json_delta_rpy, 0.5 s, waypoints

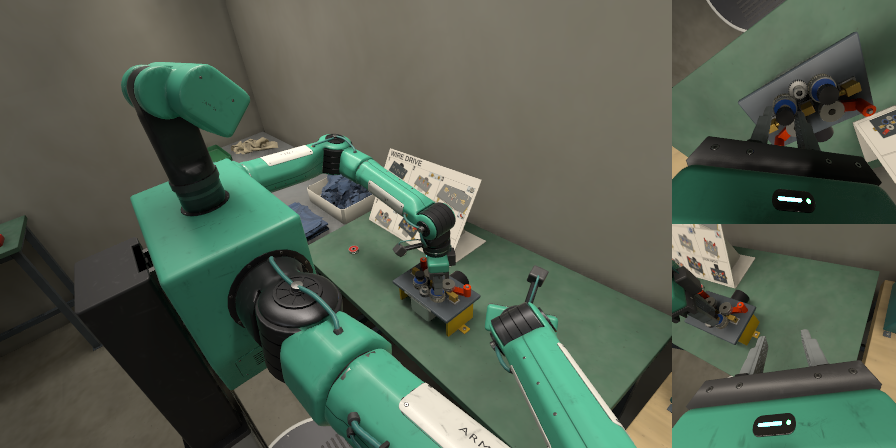R 490 -302 219, 63 39 -67, 52 -85 -1, 50. L 501 -68 134, 0 0 -100, 63 77 0, 33. Base. Camera -4 -575 851, 37 74 -56, 82 -54 -18

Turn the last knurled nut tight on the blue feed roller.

{"left": {"position": {"x": 0.8, "y": 0.8, "z": -0.6}, "rotation": {"roll": 0.2, "pitch": 0.3, "yaw": 60.1}}, "base": {"forward": 0.0, "left": 0.1, "turn_left": 0.0}}
